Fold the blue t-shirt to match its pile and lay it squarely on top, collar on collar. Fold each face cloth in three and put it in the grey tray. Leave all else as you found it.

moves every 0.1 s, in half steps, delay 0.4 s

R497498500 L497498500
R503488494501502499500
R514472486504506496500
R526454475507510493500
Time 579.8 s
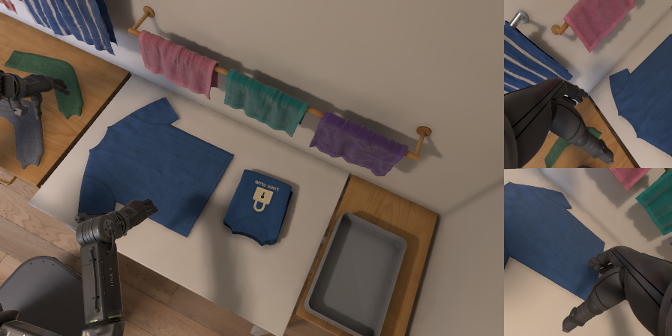C564 R434762333500600500554500584081t513490603i518589604m503590605r489590602l476588586e432725238 L378722400500600500446500416081t513510603i518411604m503410605r489410602l476412586e289679373

R535440467510512490500
R540428464511514488500
R544422459511516488500
R549416458512518487500 L496500499
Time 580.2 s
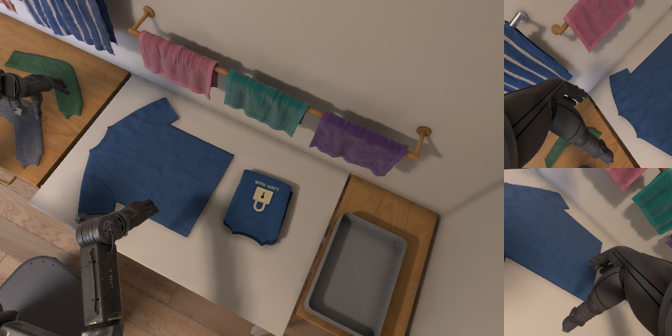C564 R436759332501600501555498583081t513490603i518589604m503590605r489590602l476588586e432725237 L378722400500600500446500416081t513510603i518411604m503410605r489410602l476412586e289679373

R551414455512520487500
R543426461511516488500
R529448473508512491500
R517468483
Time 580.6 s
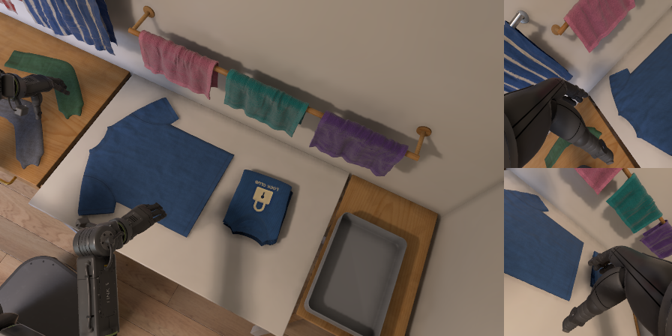C564 R444747326508599508562489578081t513490603i518589604m503590605r489590602l476588586e429727232 L378722400500600500446500416081t513510603i518411604m503410605r489410602l476412586e289679373

R511476488504504496500
R508480491503504497500
R508480491503504497500
R508480491503504497500
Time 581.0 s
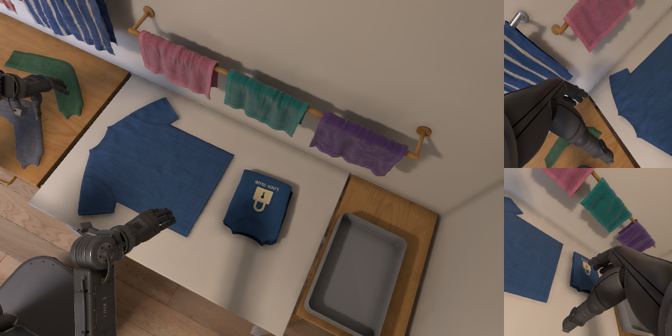C564 R451736320514598513567481571081t513490603i518589604m503590605r489590602l476588586e428728228 L378722400500600500446500416081t513510603i518411604m503410605r489410602l476412586e289679373

R510480490503504497500
R510480490503504497500
R508480489504504496500
R508480489504504496500
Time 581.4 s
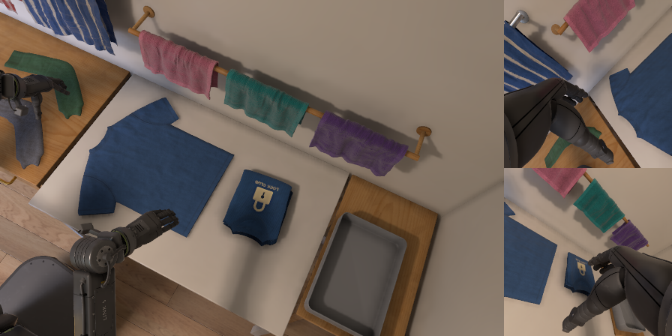C564 R453733319516598514569478569081t513490603i518589604m503590605r489590602l476588586e428728228 L378722400500600500446500416081t513510603i518411604m503410605r489410602l476412586e289679373

R508480489503504497500
R510480490501504496500e499498501
R508480491501504496500e499498501
R508480491503504497500e500498500
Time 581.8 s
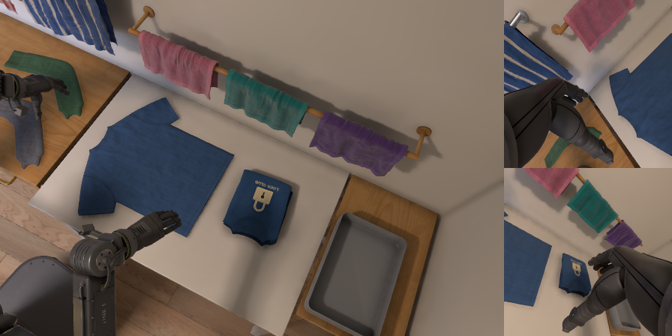C564 R455730317518597516570476567081t513490603i518589604m503590605r489590602l476588586e427728227 L378722400500600500446500416081t513510603i518411604m503410605r489410602l476412586e289679373

R507480490503504497500e500498500
R508478489503504497500e499500499
R508480489503504497500e499500499
R510476490504506496500e500500500
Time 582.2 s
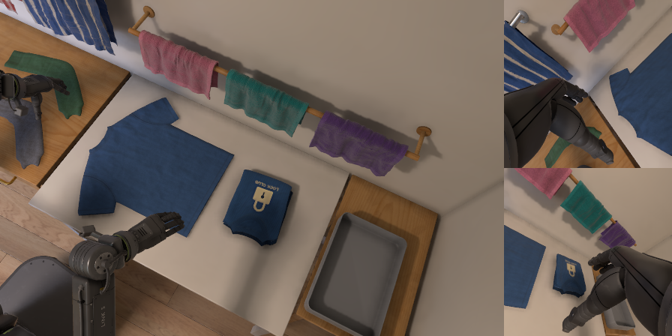C564 R458726315521596517571473565081t513490603i518589604m503590605r489590602l476588586e427728227 L378722400500600500446500416081t513510603i518411604m503410605r489410602l476412586e289679373

R518464484506508494500
R528448474507512493500e490470487 Le503502500
R533440468508514491500e484458482 Le503502503
R532440470507514490500e478444476
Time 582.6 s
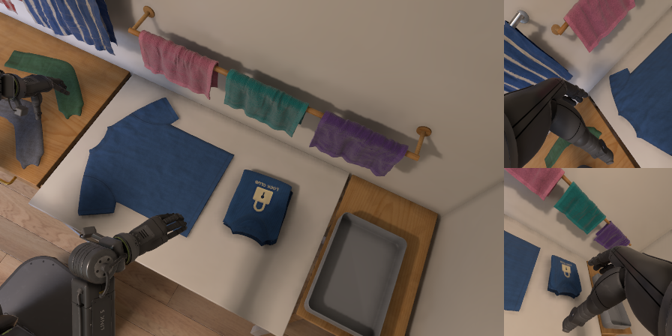C564 R459723314523596518572471563081t513490603i518589604m503590605r489590602l476588586e427728227 L378722400500600500446500416081t513510603i518411604m503410605r489410602l476412586e289679374

R526440475e480444481
R518446487504508490500e486448489
hold
R497472509
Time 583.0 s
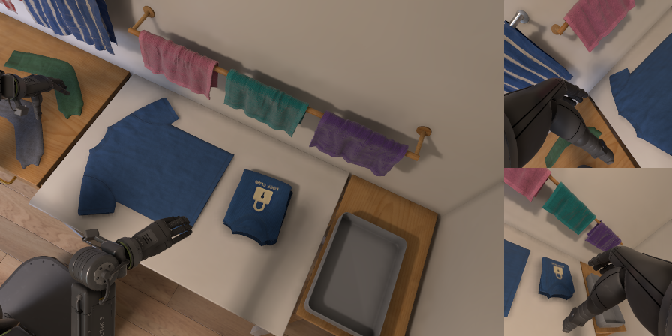C564 R464718310526594521575467558081t513490603i518589604m503590605r489590602l476588586e426727225 L378722400500600500446500416081t513510603i518411604m503410605r489410602l476412586e289678374

hold
hold
hold
hold
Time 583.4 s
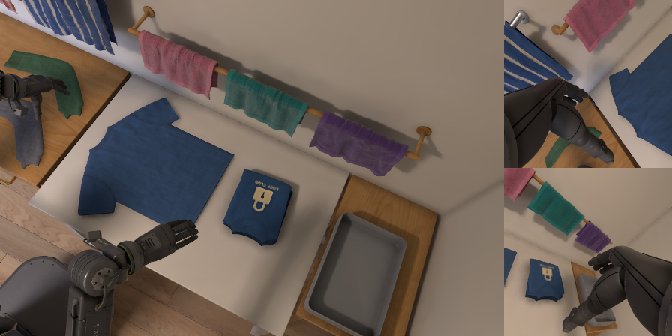C564 R467711307530593521576463554081t513490603i518589604m503590605r489590602l476588586e424721223 L378722400500600500446500416081t513510603i518411604m503410605r489410602l476412586e289679374

hold
hold
R493498499
hold
hold
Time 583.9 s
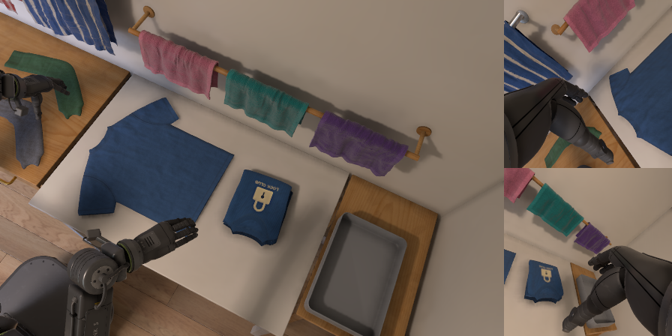C564 R467711308530593522576463554081t513490603i518589604m503590605r489590602l476588586e424719223 L378722400500600500446500416081t513510603i518411604m503410605r489410602l476412586e289679374

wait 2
B500496501
B501487503
B502476505
B502467507
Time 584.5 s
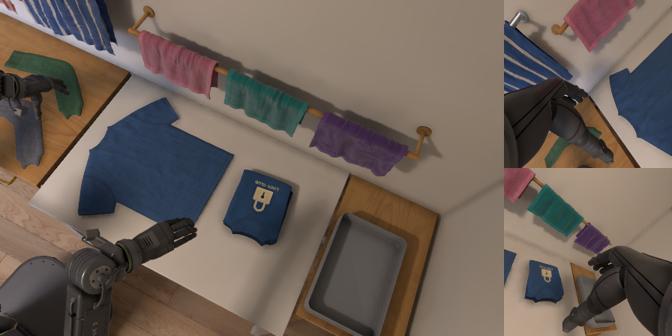C564 R467711308530593522576463554081t513490603i518589604m503590605r489590602l476588586e424720223 L378722400500600500446500416081t513510603i518411604m503410605r489410602l476412586e289679374

B503458508
B504451510
B504446511
B504442512
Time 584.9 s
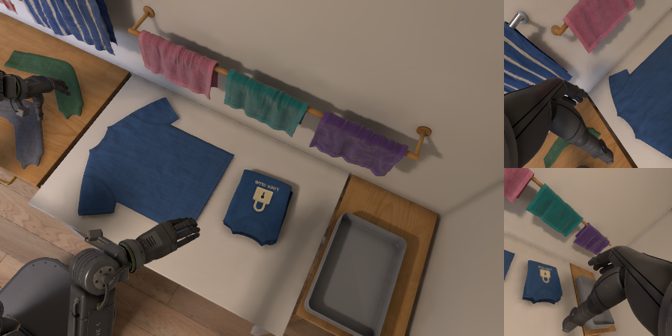C564 R470710307531593522575462554081t513490603i518589604m503590605r489590602l476588586e429720221 L380722399500600500447500415081t513510603i518411604m503410605r489410602l476412586e293679371

B505439513
B505439513
B505441512
B504444511
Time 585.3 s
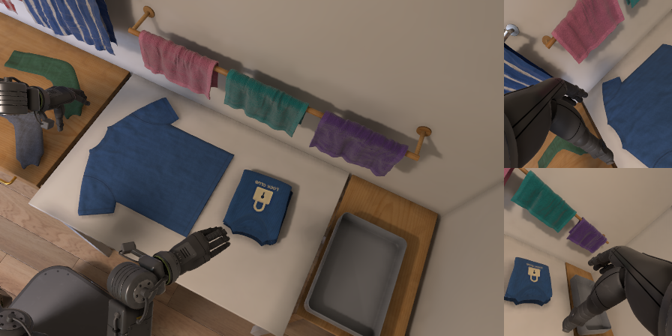C564 R488711302530593523574463556081t513490603i518589604m503590605r489590602l476588586e448720215 L396722391500600500449500414081t513510603i518411604m503410605r489410602l476412586e308679361

B504449511
B503455510
L494498500 B503463508
B502472505
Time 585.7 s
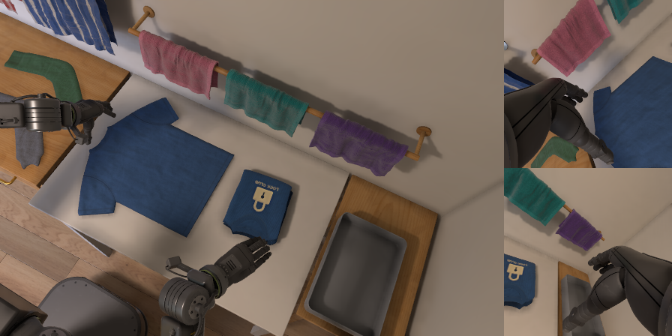C564 R507711297529593524572463559081t513490603i518589604m503590605r489590602l476588586e473720209 L412722383500600500452500412081t513510603i518411604m503410605r489410602l476412586e327679349

B501482503
hold
hold
hold
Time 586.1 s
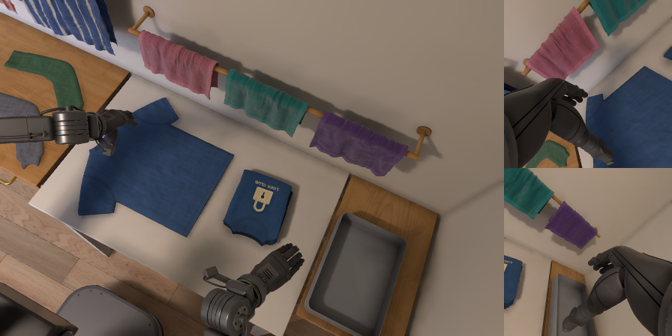C564 R525711293528593525570463561081t513490603i518589604m503590605r489590602l476588586e492719204 L428722376500600500455500411081t513510603i518411604m503410605r489410602l476412586e342679341

hold
hold
hold
hold
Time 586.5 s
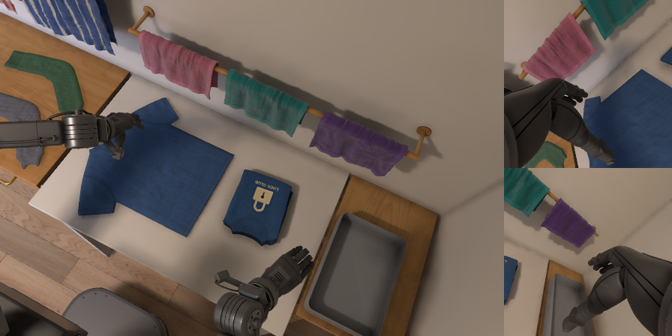C564 R530711292528593525569463562081t513490603i518589604m503590605r489590602l476588586e496719203 L432722374500600500456500410081t513510603i518411604m503410605r489410602l476412586e346679339

hold
hold
R497490497e501492501 L497490500e503494500
R499476499e501478501 L499476499e503478500
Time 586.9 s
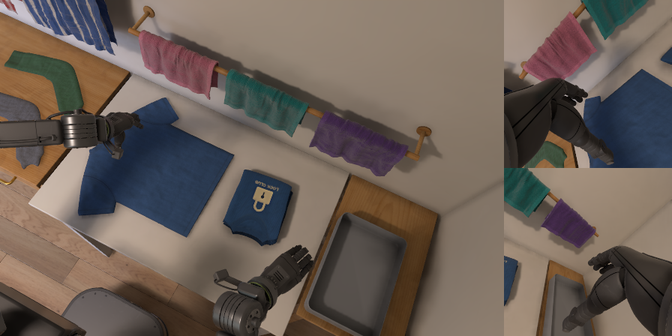C564 R531711292528593525569463562081t513490603i518589604m503590605r489590602l476588586e496720203 L432722374500600500456500410081t513510603i518411604m503410605r489410602l476412586e346679339

R499456499e500458500 L499458499e503462500
R496440499e497440500 L497442497e503452500
R496436499e497436500 L496438499e503448500
R496438499e499438501 L496438499e503448500
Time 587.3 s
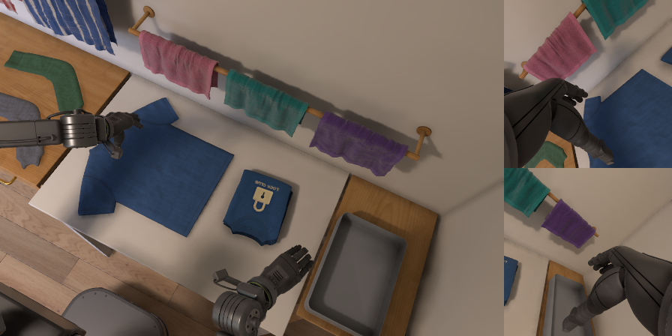C564 R530711292528593525569463562081t513490603i518589604m503590605r489590602l476588586e496719203 L432722375500600500456500410081t513510603i518411604m503410605r489410602l476412586e346679339

R497446500e500446500 L497444500e503448500
R497446500e500450500 L499448499e503450500
R496454499e501456501 L499456499e501452501
R497466497e504472501 L497468497e503458503
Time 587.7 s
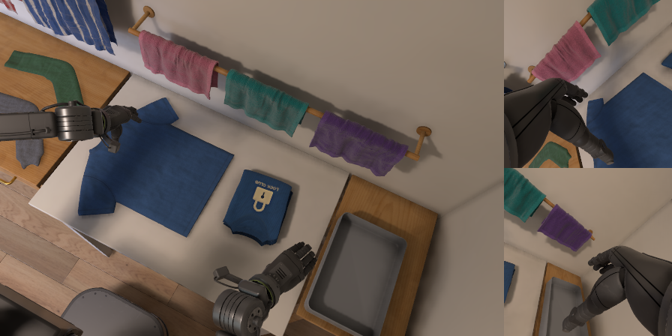C564 R530702292528593525569463562081t513490603i518589604m503590605r489590602l476588586e496710203 L432713374500600500456500410081t513510603i518411604m503410605r489410602l476412586e346671339

L496484499
hold
hold
hold
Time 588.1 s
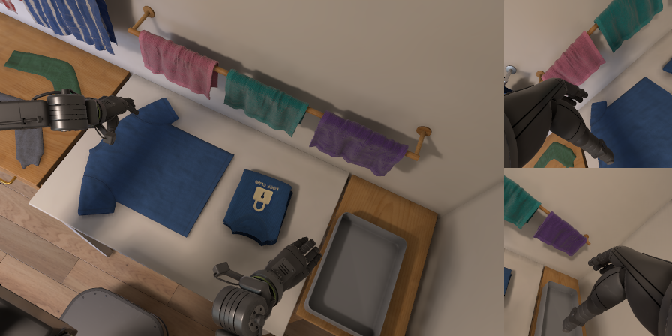C564 R530693292528593525569463562081t513490603i518589604m503590605r489590602l476588586e496701203 L432704374500600500456500410081t513510603i518411604m503410605r489410602l476412586e347662339

R496498499
hold
R489508497499500501500t500505501i500495501m500494500r500495500l500496502e497498494 L491504495t500495501i500505501m500506500r500506500l500504502
R479522496496500504500t500511501i500489501m500489500r500489500l500492504e491490486 L483518492t500489501i500511501m500511500r500511500l500508504
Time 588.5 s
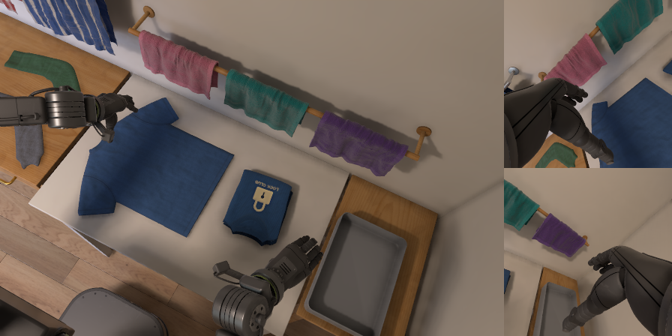C564 R530691292528593525569463562081t513490603i518589604m503590605r489590602l476588586e497700203 L432702374500600500456500410081t513510603i518411604m503410605r489410602l476412586e346659339

R466540495493498507500t500511501i500487501m500488500r500488500l500492504e478472471 L474532486t500489501i500513501m500512500r500512500l500508504
R455552495490498510500t500512500i500489500m500488500r500488500l500494503e470456465 L464544482t500488500i500511500m500512500r500512500l500506503
R446564493489498512500t500511500i500489500m500488500r500488500l501493502e461444463 L459554480t500489500i500511500m500512500r500512500l501508502
R440572493488498513500t500511500i500490500m500489500r500489500l501490502e458440465 L456560477t500489500i500510500m500511500r500511500l501510502
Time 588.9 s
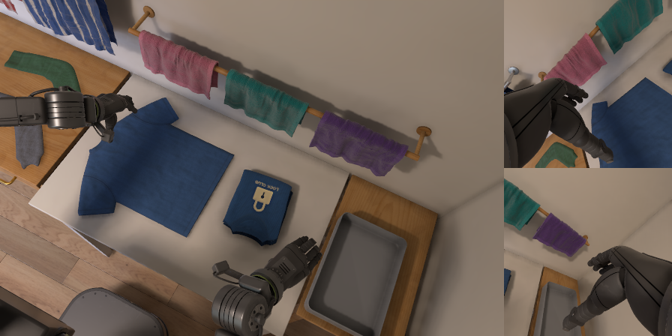C564 R530692293527593525570463562081t513493604i518585605m503586605r490587602l476585587e496699203 L432703374500600500456500410081t513507604i518415605m503414605r490414602l476415587e346659339

R438578493486498514500t500508500i500496500m500498500r500494500l500491501e466448478 L454564475t500492500i500504500m500502500r500506500l500508501
R435582493486498517500t500501500i500499500m500499500r500499500l500498500e479468491 L451568473t500499500i500501500m500501500r500501500l500502500
R433586494485498519500t500501500i500498500m500499500r500499500l500498500 L450570474t500499500i500502500m500501500r500501500l500503500
R433586494485498519500t501512498i500492499m500495499l500498500 L449570473t501488498i500508499m500505499
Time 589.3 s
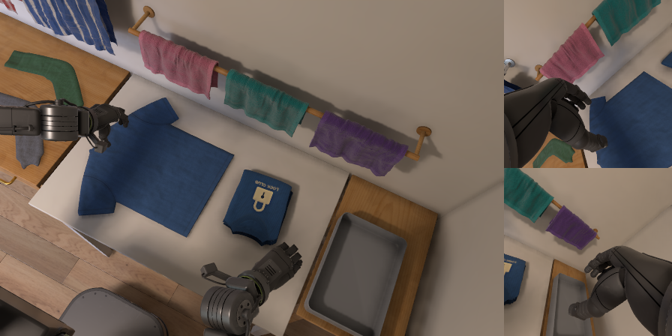C564 R522701292522596519571471564050t513508605i518570606m503570605r490571602l477575591e492693197 L426711371500600500456500410050t513492605i518430606m503430605r490430602l477425591e341659340

R433586494485498516500t500501500i500499500m500498500l500498500 L449570473t500499500i500501500m500502500l500501500
R435582493485498516500t500499500m500499500 L450568474t500501500l500501500
R436578494485498516500 L453566474
R442572494486498514500 L456560477e475528520
